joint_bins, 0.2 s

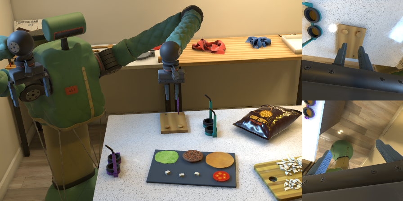R joints 153 58 -127 104 -56 102 -141, 634 -407 323, 0 0 -100, 0 -100 0, 110. L joints 128 40 -113 103 -62 86 17, 738 163 173, 1 0 -100, -64 -77 0, 28. Torso joints 499. Base. Camera 1962 -822 936, -73 52 -44, 60 80 -6

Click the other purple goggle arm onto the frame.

128 128 128 128 128 128 128 255 135 143 123 140 126 130 136 65 128 128 128 128
